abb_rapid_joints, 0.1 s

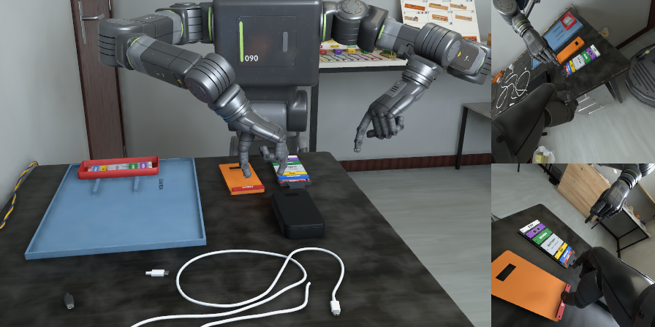R joints 99 20 -97 71 123 -62 -63, 543 6 790, 0 0 -100, -23 97 0, 34, tips 15 13 124, 15 80 125, 6 43 74, -10 40 66, -21 39 60. L joints 65 62 -47 107 95 -80 -35, 464 265 822, -3 11 -99, -29 95 11, 0, tips 33 -77 94, 28 -109 121, 6 -41 64, -10 -37 59, -22 -37 55. Torso joints 169. Base. Camera 1502 32 1161, -94 -6 -35, -6 100 -1
T_ROB_R: MoveAbsJ [98.6,19.6,-96.6,70.9,123.4,-62.0,-62.6], vmax, fine, tool0;
T_ROB_R: g_MoveTo 34.1;
T_ROB_R: Set_thumb [15.3,12.8,124.3];
T_ROB_R: Set_index [14.7,80.4,125.1];
T_ROB_R: Set_middle [6.5,43.4,74.3];
T_ROB_R: Set_ring [-9.8,40.0,66.0];
T_ROB_R: Set_little [-21.3,39.2,59.8];
T_ROB_L: MoveAbsJ [65.3,62.3,-46.5,107.1,95.1,-79.9,-35.2], vmax, fine, tool0;
T_ROB_L: g_MoveTo 0.0;
T_ROB_L: Set_thumb [33.2,-77.4,94.5];
T_ROB_L: Set_index [28.4,-109.4,121.3];
T_ROB_L: Set_middle [5.6,-40.5,64.2];
T_ROB_L: Set_ring [-9.8,-37.2,58.9];
T_ROB_L: Set_little [-22.1,-37.5,54.6];
Set_torso [169.0];
Set_base [0.0,0.0,0.0];

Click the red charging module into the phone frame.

T_ROB_R: MoveAbsJ [97.7,20.4,-95.4,65.9,124.7,-66.2,-68.5], vmax, fine, tool0;
T_ROB_R: g_MoveTo 34.0;
T_ROB_R: Set_index [14.5,80.9,125.1];
T_ROB_R: Set_middle [6.5,43.1,74.1];
T_ROB_R: Set_ring [-9.8,39.9,65.8];
T_ROB_R: Set_little [-21.1,39.3,59.5];
T_ROB_L: MoveAbsJ [65.2,62.4,-46.5,107.1,95.2,-79.8,-35.3], vmax, fine, tool0;
T_ROB_L: Set_thumb [33.3,-77.6,94.4];
T_ROB_L: Set_index [28.3,-109.5,121.3];
T_ROB_L: Set_middle [5.7,-40.3,64.7];
T_ROB_L: Set_ring [-9.7,-37.2,59.5];
T_ROB_L: Set_little [-21.6,-37.5,54.6];
